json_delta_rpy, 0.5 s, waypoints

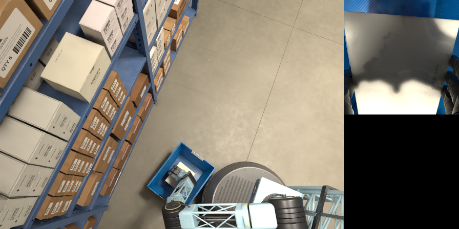R 506 -6 123, 19 -5 -98, 94 -27 19, 144, tips 0 -83 178, 30 84 179, 0 84 180, -30 84 180. Camera 547 90 2203, 10 -24 -97, -92 -39 1

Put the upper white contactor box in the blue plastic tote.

{"arm": {"position": {"x": 0.0, "y": 0.0, "z": -12.0}, "rotation": {"roll": 0.4, "pitch": 0.5, "yaw": 0.5}, "grip": 0.84, "thumb": {"thumb_x": 0.0, "thumb_y": 23.6, "thumb_z": 4.4}, "index": {"index_x": 0.0, "index_y": -12.9, "index_z": 3.2}, "middle": {"middle_x": 0.0, "middle_y": -11.8, "middle_z": 3.1}, "ring": {"ring_x": 0.0, "ring_y": -11.3, "ring_z": 3.1}}}
